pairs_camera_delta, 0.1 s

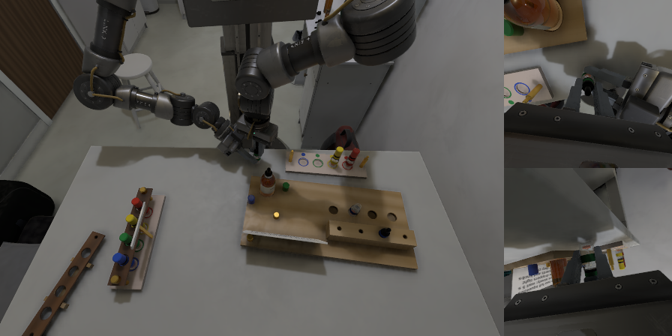R 13 -37 787, 75 62 22, 47 -74 48, 23. L 16 -58 751, 1 54 84, -87 -41 28, 20. Base. Camera 666, -1 -54 -84

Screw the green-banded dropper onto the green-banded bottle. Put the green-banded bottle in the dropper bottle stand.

R: position x=+0 y=+1 z=+0 rotation rx=+0.2 ry=+0.3 rz=-0.1 grip=-22 | L: position x=+1 y=+0 z=+1 rotation rx=+0.4 ry=+15.0 rz=+23.2 grip=-20 | base forward=+0 left=+0 turn_left=+0.0
